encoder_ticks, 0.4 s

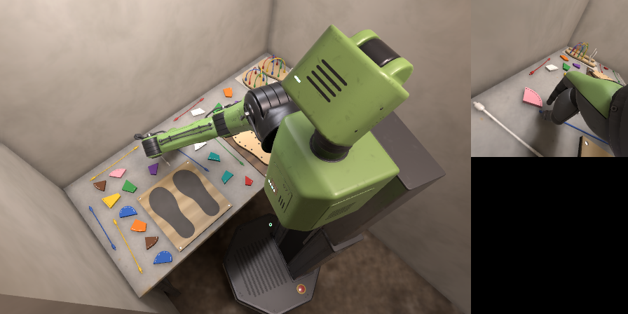R joints 1 34 72 -100 143, 295 -535 34, 6 -22 -97, -85 -52 7, 7, tips 15 31 124, 15 62 125, 7 44 74, -10 40 66. Torso joints 846. Base. Camera 311 186 1105, -20 -45 -87, -92 38 1
2057,2434,2863,909,3678,7,15,31,124,15,62,125,7,44,74,-10,40,66,846,0,0,2048

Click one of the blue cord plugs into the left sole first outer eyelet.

2062,2433,2883,886,3676,10,15,29,125,15,64,125,7,43,73,-10,40,65,846,0,0,2048
